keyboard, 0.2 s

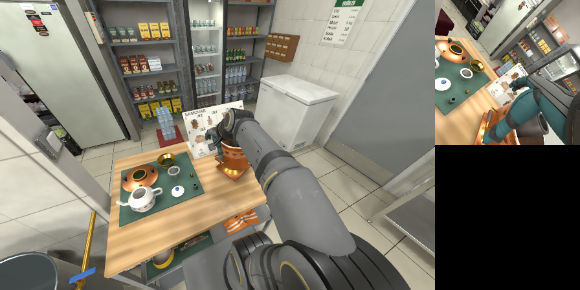R -13 383 428, -2 100 10, -51 -9 86, 81, tips 13 -15 101, 17 93 102, 4 94 103. Base. Camera 1559, 0 66 75, 100 0 0

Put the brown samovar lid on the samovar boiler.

> a43 f16 w8 k1 e2 j2
